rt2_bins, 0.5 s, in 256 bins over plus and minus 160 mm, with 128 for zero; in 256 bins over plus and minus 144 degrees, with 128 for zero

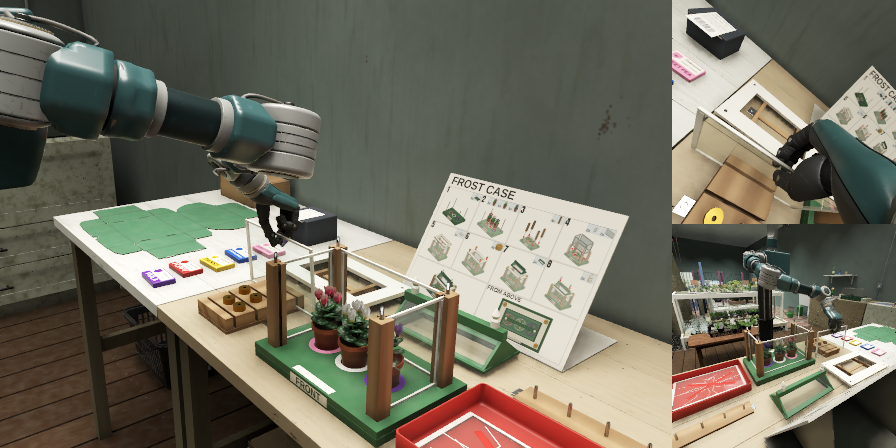R 579 118 148, 1 -1 -100, 100 0 1, 0, tips 15 42 124, 23 56 125, 7 56 125, -10 40 64, -22 39 58. Base. Camera -78 -881 565, 60 74 -30, 78 -63 1

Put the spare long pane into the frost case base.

0 126 128 158 128 128 128 255 128 129 128 128 127 128 128 127 128 128 128 125 128 129 126 128 128 128
